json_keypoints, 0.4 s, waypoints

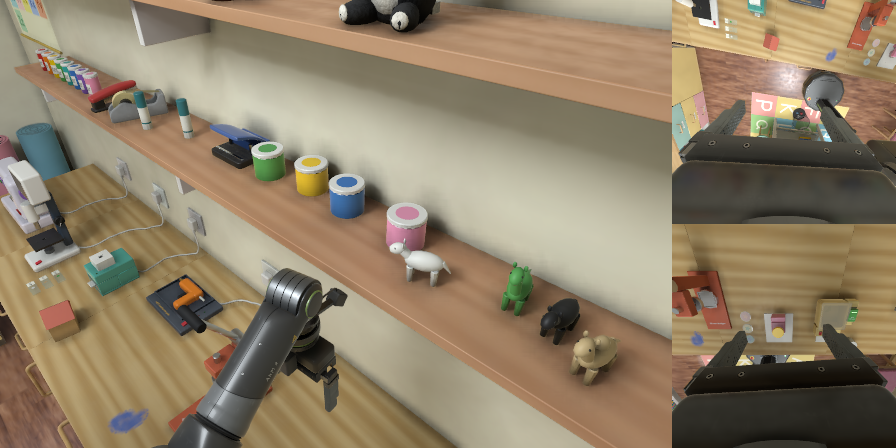R 641 -234 359, 0 0 -100, 0 -100 0, 110. L 395 564 770, 0 0 -100, 0 -100 0, 110. Camera 320 -597 1034, 62 53 -58, 64 -77 -3
{"right": {"points": [641.2, -233.6, 478.9, 641.1, -168.7, 358.8, 641.1, -298.7, 359.0]}, "left": {"points": [395.5, 564.4, 889.7, 395.4, 499.3, 769.7, 395.4, 629.3, 769.6]}}

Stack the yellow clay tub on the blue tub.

{"right": {"points": [638.3, -229.2, 482.2, 642.7, -175.2, 362.3, 640.9, -283.1, 362.2]}}
